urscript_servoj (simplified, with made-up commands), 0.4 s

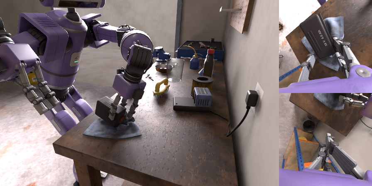R joints -6 67 65 122 -96 90 -98, 421 -505 212, 56 4 -82, 78 32 55, 0. L joints 121 0 -80 37 112 -96 40, 505 -273 75, -38 1 -93, 35 93 -13, 61. Torso joints 426. Camera 808 -778 424, -35 84 -42, 92 38 -2
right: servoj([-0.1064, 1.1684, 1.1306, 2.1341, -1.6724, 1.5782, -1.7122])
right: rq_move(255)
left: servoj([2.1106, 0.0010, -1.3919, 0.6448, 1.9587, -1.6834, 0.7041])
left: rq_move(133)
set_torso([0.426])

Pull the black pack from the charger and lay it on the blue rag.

right: servoj([-0.1051, 1.1711, 1.1271, 2.1307, -1.6730, 1.5765, -1.7123])
right: rq_move(254)
left: servoj([2.1028, 0.0026, -1.3956, 0.6459, 1.9517, -1.6715, 0.6950])
left: rq_move(151)
